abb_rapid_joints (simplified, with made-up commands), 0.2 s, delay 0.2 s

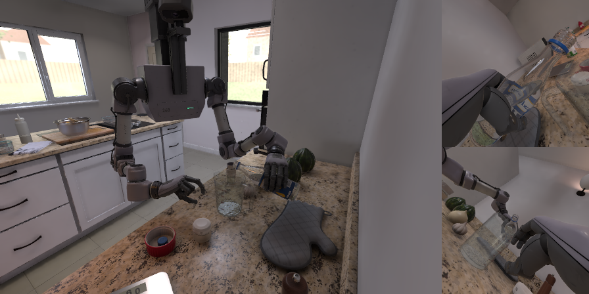R joints -13 9 120 91 -52 -81, 432 -75 1048, 55 64 -54, 19 53 83, 37, tips 15 20 124, 23 73 125, 5 73 126, -11 41 66, -27 37 59. L joints 17 2 109 49 -70 -36, 585 124 1098, 36 -42 -83, -60 58 -56, 39, tips 16 -16 123, 23 -70 124, 5 -71 125, -14 -78 122, -35 -82 109. Torso joints 583. Base. Camera 1023 -336 1467, -81 49 -33, 52 85 0
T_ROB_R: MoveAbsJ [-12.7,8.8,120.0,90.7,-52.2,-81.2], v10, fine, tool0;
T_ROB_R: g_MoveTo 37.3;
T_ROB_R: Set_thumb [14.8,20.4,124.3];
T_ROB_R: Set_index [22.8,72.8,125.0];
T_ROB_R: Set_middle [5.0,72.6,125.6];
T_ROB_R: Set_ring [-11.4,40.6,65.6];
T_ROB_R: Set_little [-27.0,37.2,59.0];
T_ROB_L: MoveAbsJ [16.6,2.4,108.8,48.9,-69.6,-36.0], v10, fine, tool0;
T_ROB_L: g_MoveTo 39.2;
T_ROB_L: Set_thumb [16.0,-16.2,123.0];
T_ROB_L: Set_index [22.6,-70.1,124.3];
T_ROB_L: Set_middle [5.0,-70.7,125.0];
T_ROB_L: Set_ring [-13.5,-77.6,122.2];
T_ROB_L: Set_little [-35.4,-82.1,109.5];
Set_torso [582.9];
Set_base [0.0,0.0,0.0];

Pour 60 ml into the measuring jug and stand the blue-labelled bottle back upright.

T_ROB_R: MoveAbsJ [-12.6,8.7,119.9,90.7,-52.2,-81.3], v10, fine, tool0;
T_ROB_R: g_MoveTo 37.9;
T_ROB_R: Set_thumb [14.7,20.4,124.3];
T_ROB_R: Set_index [22.5,73.0,125.1];
T_ROB_R: Set_ring [-11.5,40.5,65.7];
T_ROB_R: Set_little [-27.2,37.1,59.1];
T_ROB_L: MoveAbsJ [16.7,2.3,108.9,48.8,-69.8,-36.0], v10, fine, tool0;
T_ROB_L: g_MoveTo 23.8;
T_ROB_L: Set_thumb [17.2,-47.9,115.3];
T_ROB_L: Set_index [20.6,-51.8,120.0];
T_ROB_L: Set_middle [5.0,-61.1,121.9];
T_ROB_L: Set_ring [-13.5,-72.9,121.4];
T_ROB_L: Set_little [-31.4,-81.1,109.6];
